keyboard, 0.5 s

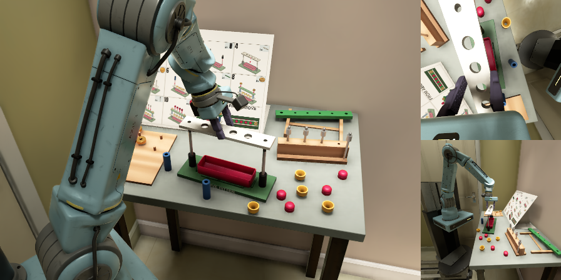R 8 568 750, 31 94 -14, -42 0 -91, 43. Base. Camera 736, -2 62 79, 100 3 0

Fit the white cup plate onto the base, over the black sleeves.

> f12 x6
